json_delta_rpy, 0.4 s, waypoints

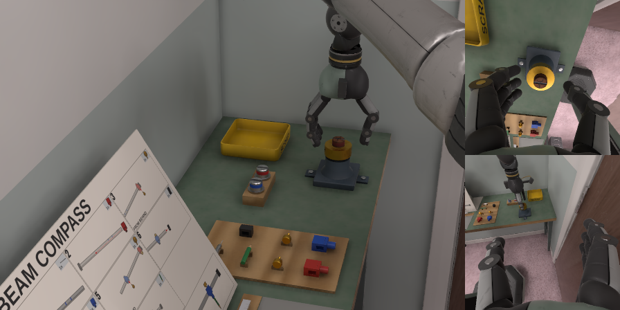R 464 -298 296, 65 58 -50, 68 -74 2, 126, tips 0 -75 145, 23 74 147, 0 74 147, -23 74 147. L 653 51 96, 0 1 -100, -60 -80 -1, 71, tips 0 45 145, 23 -44 147, 0 -44 147, -23 -44 147. Base. Camera -457 796 778, 80 -37 -48, -43 -90 -2

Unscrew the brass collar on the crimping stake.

{"right": {"position": {"x": -0.1, "y": 0.3, "z": 0.2}}, "left": {"position": {"x": 0.9, "y": 0.4, "z": -22.9}, "rotation": {"roll": -0.1, "pitch": -0.3, "yaw": -1.3}, "grip": 0.36, "thumb": {"thumb_x": 0.0, "thumb_y": -13.6, "thumb_z": 0.0}, "index": {"index_x": 0.0, "index_y": 15.5, "index_z": 0.0}, "middle": {"middle_x": 0.0, "middle_y": 15.5, "middle_z": 0.0}, "ring": {"ring_x": 0.0, "ring_y": 15.5, "ring_z": 0.0}}, "base": {"forward": -0.1, "left": -0.1, "turn_left": 0.0}}
